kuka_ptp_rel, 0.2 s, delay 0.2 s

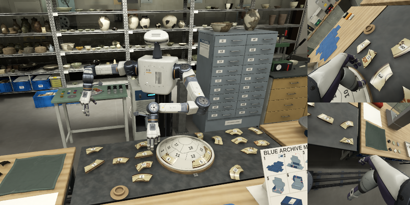R joints 64 79 -60 117 77 -82 36, 448 -370 206, -34 0 -94, 94 -1 -34, 96, tips 15 -12 123, 23 106 124, 6 106 125, -10 40 66, -21 39 60. L joints 61 32 -70 97 36 -90 77, 597 135 104, -10 -3 -99, -94 -33 11, 47, tips 15 -16 124, 24 -78 125, 6 -78 125, -10 -40 66, -21 -40 59. Torso joints 770. Base. Camera 1600 515 849, -86 -31 -40, -33 94 -2

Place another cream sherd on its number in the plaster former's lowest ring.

R: PTP_REL {A1 0.03, A2 -0.07, A3 0.00, A4 0.03, A5 -0.04, A6 -0.08, A7 0.08}
L: PTP_REL {A1 -0.81, A2 -2.00, A3 -0.98, A4 -0.64, A5 -2.58, A6 -1.95, A7 3.66}
L: GRIP(47.6)
